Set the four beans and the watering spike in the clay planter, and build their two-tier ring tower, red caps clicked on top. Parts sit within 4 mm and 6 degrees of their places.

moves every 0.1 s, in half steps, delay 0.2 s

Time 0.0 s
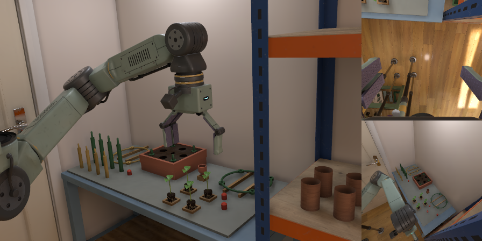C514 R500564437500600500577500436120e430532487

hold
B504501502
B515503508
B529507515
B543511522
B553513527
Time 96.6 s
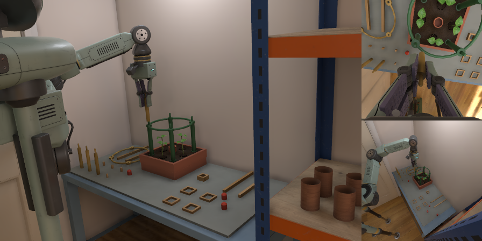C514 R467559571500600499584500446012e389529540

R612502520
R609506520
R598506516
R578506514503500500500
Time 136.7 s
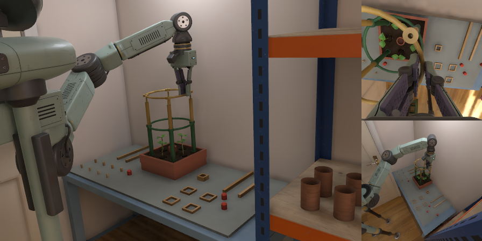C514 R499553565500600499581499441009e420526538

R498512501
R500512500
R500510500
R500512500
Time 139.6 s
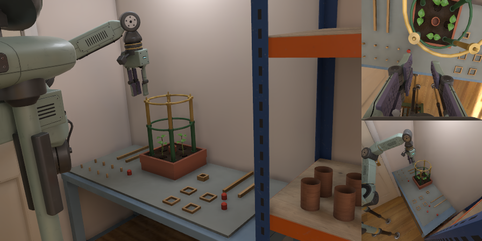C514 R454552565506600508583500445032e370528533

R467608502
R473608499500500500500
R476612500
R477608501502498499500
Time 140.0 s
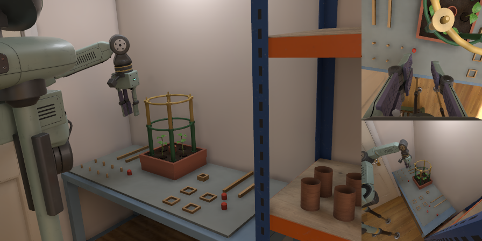C514 R446573566506599508584499445032e359539533

R479608500
R482608500
R482600500503500500500
R484588500
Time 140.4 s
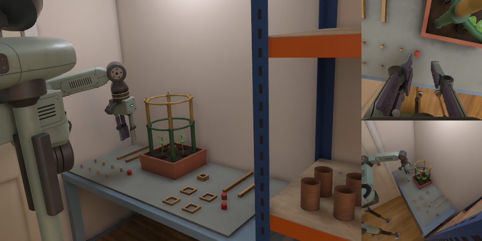C514 R442596565507599509584499446032e352551532

R487566500
R493544501
R496526498
hold
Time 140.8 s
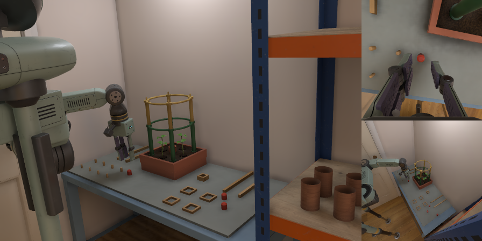C514 R438613566506599510584500446032e349559531

hold
hold
hold
R498508501
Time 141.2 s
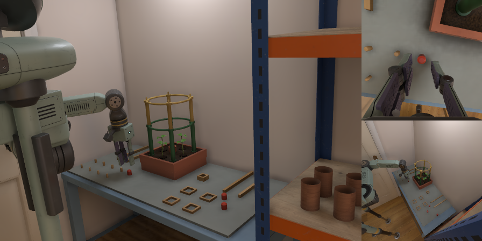C514 R438615565506599510584500446032e348559531

R498518501
R501526502
R501532502
R500534500
R500530500
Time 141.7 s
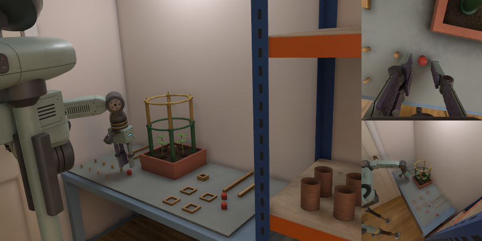C514 R438618566506599510584500446032e348561531

R500520500
R500512500500500500468
hold
R500504500
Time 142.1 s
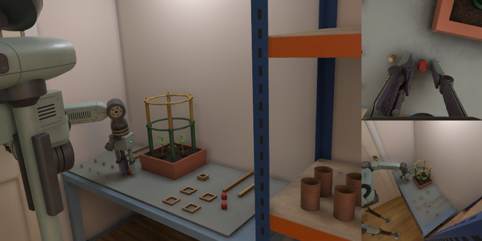C514 R438625566506599510584500446032e348564531

hold
hold
hold
R500500500
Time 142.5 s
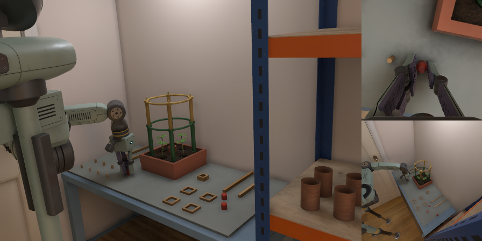C514 R438625566506599510584500446017e348564531

hold
hold
R501490502
R501474502
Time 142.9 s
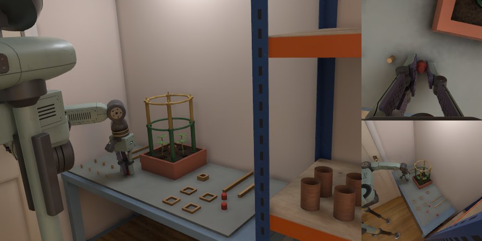C514 R438625566506599510584500446016e348564531

R505452503500498500500
R508432506
R511410506500498500500
R511396506499498498500
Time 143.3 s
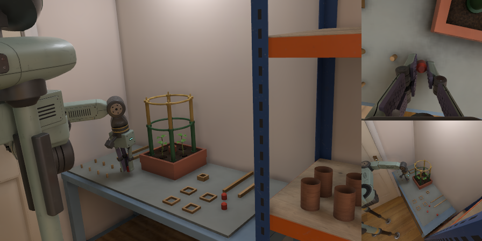C514 R439618566506599510585500447016e349559531

R511388509
R512386511500498500500
R513388510500496500500
R516388510500496500500
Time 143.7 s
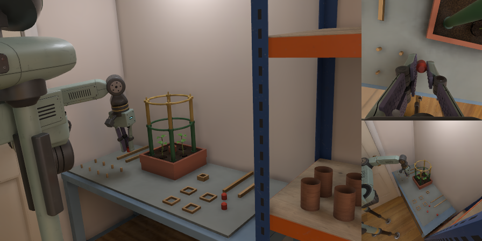C514 R441596568507599510585499448016e353548532

R517388514500496500500
R523388517500496500500
R528394521500494500500
R535398525501492502500
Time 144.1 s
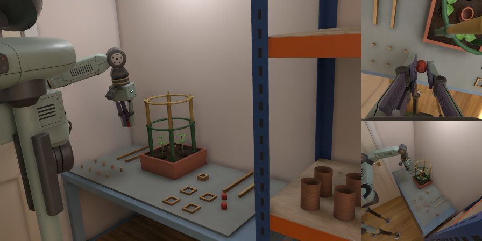C514 R444572570507599510587499450016e361537533

R544412533501490502500
R555426540501488502500
R567452550500484500500
R576476558502482499500
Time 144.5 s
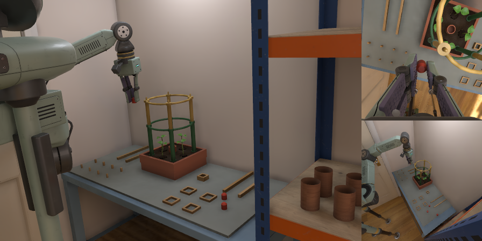C514 R453552576506599510590499456016e377526535

R584498565503480500500
R589512566503478500500
R579518558503482500500
R564518550503484500500
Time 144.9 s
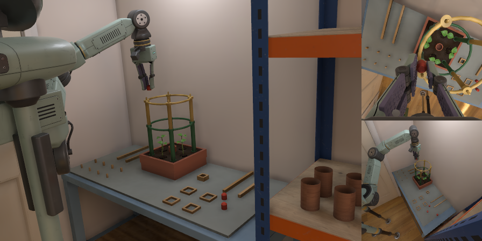C514 R469547588504599510595499467016e399524539

R544514536503488500500
R528512523503492500500
R513508512
hold
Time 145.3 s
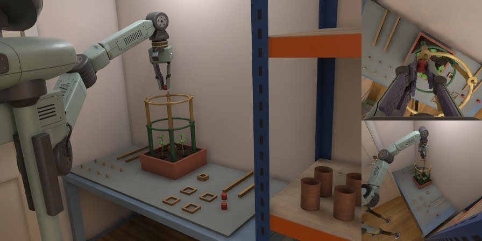C514 R481549597503599511597500477016e415526540

hold
hold
hold
R501504502
R501508502
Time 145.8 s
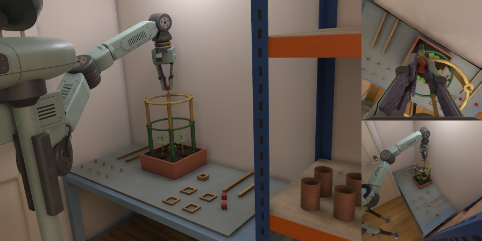C514 R482550598503599512598500478016e415526540

R500512500
R500512500
R500512500
R500512500
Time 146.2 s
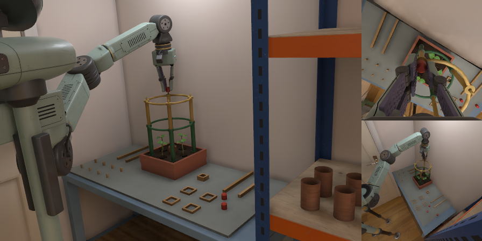C514 R482552598503599512598500478016e414527540

R500508500
R498504501
hold
hold
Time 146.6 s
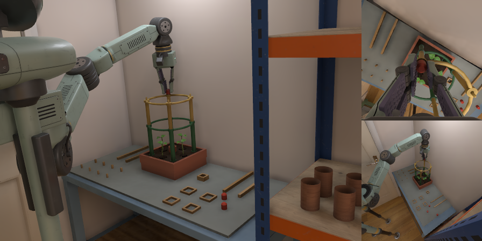C514 R482554598503599512598500478016e413528541

R500502500
R500510500
R500518500
R500526500
R501532502
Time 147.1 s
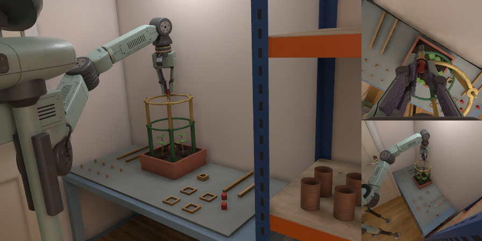C514 R482554598503599512598500478016e413528541

R501532504
hold
R500522506
R501514504
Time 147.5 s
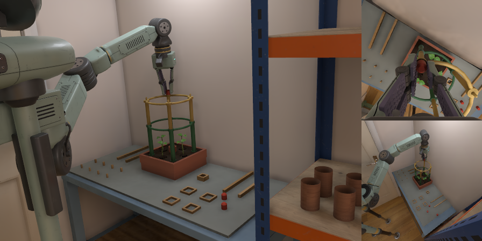C514 R482554597504599513598499478016e412528541

R501508504
R500502503
hold
hold
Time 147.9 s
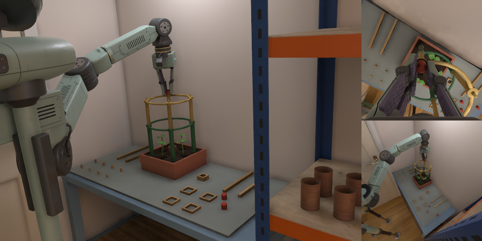C514 R482554598503599512598499478016e413528541

hold
R501502502500500500510
hold
R500500500
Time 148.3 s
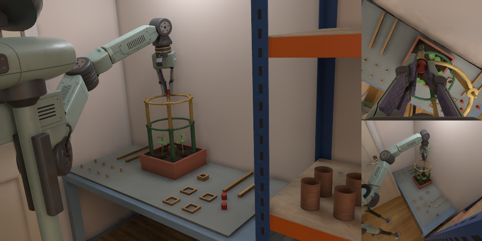C514 R482554598503599512598499478017e413528541

hold
R500490500
R502476499
R505458490500500500506
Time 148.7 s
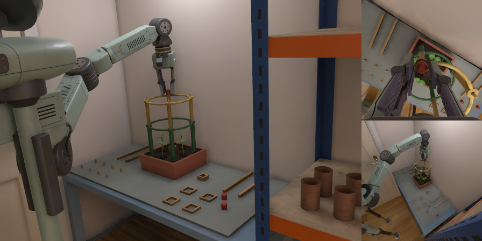C514 R482554598503599512598499478026e413528541

R511444480
R523452459498500501500
R539478435
R550502414498500501500
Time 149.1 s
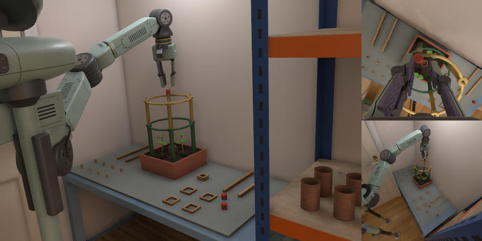C514 R484544594503599511598499478026e418524538

R554514406496500501500
R557518401
R559520397496500501500e510492494
R556524402
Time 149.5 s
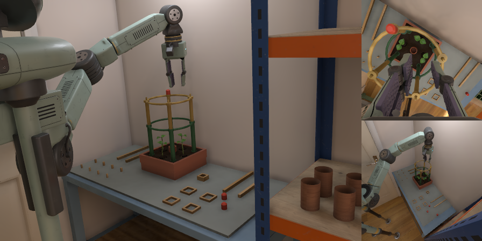C514 R496546574502600510598500478032e418522537

R555530405496500501500
R554542409
R550556414494500500500
R547568417
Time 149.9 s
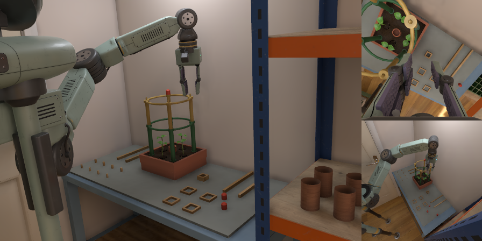C514 R507552554501600508598501478032e423522536

R544572423
R547574420497500500500e537544513
R544572423e544550512
R546576421496500501500e546542505
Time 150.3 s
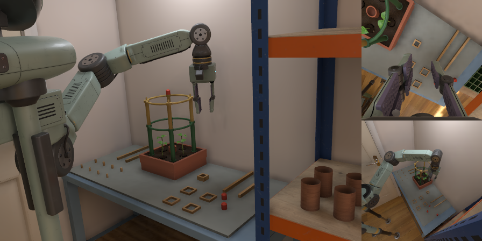C514 R517567537501600506598500478032e429528538

R544574423
R544574420497500500500
R546572421496502498500
R546574421
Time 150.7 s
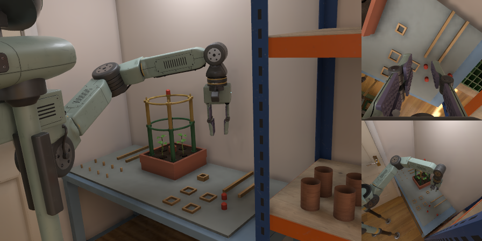C514 R527582521500600504598501478032e439535538

R545572424497500500500
R546574421
R544572423497500500500
R544572423497500500500
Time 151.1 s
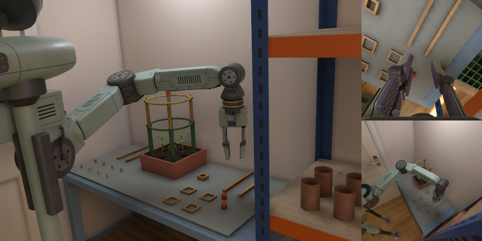C514 R536598504500600502598500478032e451542534

R543570424497500500500
R536558437
R524540458499500498500
R515522477
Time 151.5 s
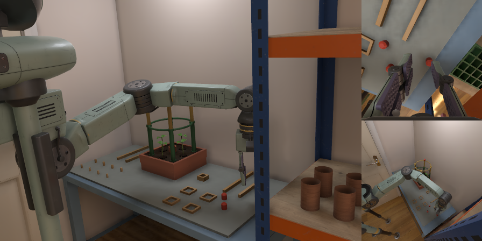C514 R545613489500600501597501478032e464550527

hold
hold
hold
hold
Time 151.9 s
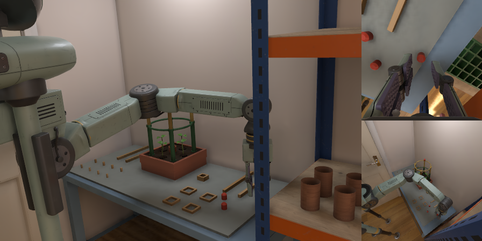C514 R547615486500600500598500478032e466551526

R500508500
R500518500
R498528501
R498532501
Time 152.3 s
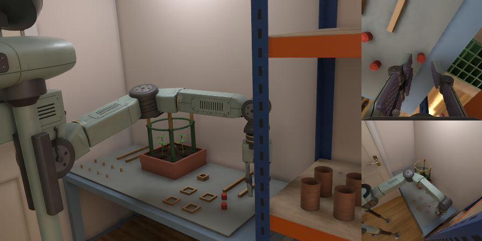C514 R547617486500600500598500478032e466552526

R498534501
R500532500
R500522500
R500512500498500501468
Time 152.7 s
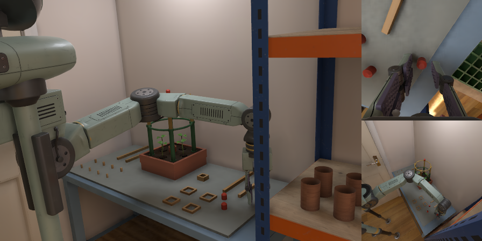C514 R547624486500600500598500478032e466555526

hold
R500504500
hold
hold
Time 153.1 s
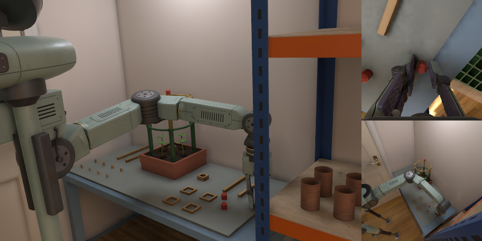C514 R547626486500600500598500478017e466556526

hold
hold
R498492501
R498480504500498500500
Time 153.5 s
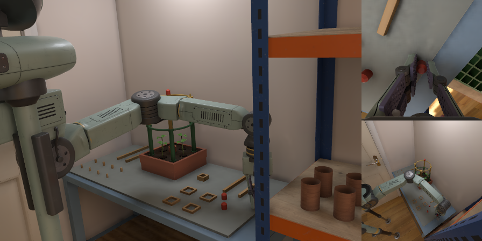C514 R547626486500600500598500478016e466556527

R493464514500496500500
R490452525500492500500
R481440540500486500500
R475430553500482500500
